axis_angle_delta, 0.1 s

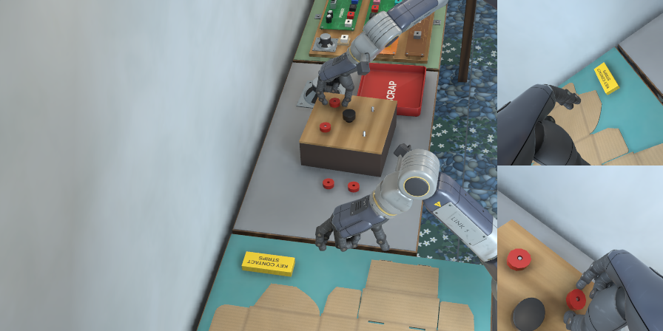R 585 -170 98, 0 0 -100, 100 -10 0, 20, tips 16 23 124, 16 72 126, 7 44 74, -10 40 66, -21 39 60. L 501 357 163, 0 0 -100, -100 0 0, 96, tips 15 12 123, 23 -106 124, 6 -106 125, -10 -40 66, -21 -39 60. Base. Camera 424 1342 1288, 19 -71 -67, -98 -17 -10

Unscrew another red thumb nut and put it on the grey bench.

right position: 0.1 0.0 -0.1; rotation: 0.00 0.00 -1.00 26.5; gripper: 2.0; thumb: 0.0 0.0 0.0; middle: 0.0 0.0 0.0; ring: 0.0 0.0 -0.1; little: 0.1 0.1 0.0
left position: 0.0 0.0 0.0; rotation: -0.94 0.34 -0.05 0.1; thumb: 0.0 0.0 0.0; index: 0.0 0.0 0.0; middle: 0.0 0.0 0.0; ring: 0.0 0.0 0.0; little: 0.0 0.0 0.0
base: 0.0 0.0 0.0
